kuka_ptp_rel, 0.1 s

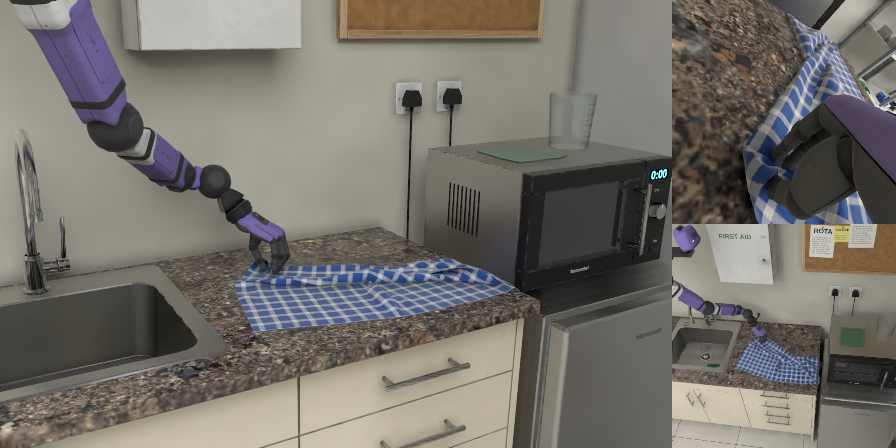R joints -42 25 41 55 -41 32, 477 192 916, 3 -2 -100, 81 -58 4, 15, tips 15 34 121, 21 64 123, 4 63 122, -13 63 120, -28 65 108. Torso joints 551. Base. Camera -139 -1164 1451, 48 83 -28, 87 -50 1

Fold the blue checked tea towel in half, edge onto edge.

PTP_REL {A1 0.21, A2 0.09, A3 -0.12, A4 -0.17, A5 0.09, A6 -0.04}
GRIP(9.5)
SET_thumb({thumb_x -0.2, thumb_y 1.7, thumb_z -0.1})
SET_index({index_x -0.1, index_y -1.5, index_z 0.0})
SET_middle({middle_x 0.0, middle_y -1.7, middle_z 0.2})
SET_ring({ring_x 0.0, ring_y -1.5, ring_z 0.0})
SET_little({little_x 0.0, little_y -1.5, little_z 0.0})
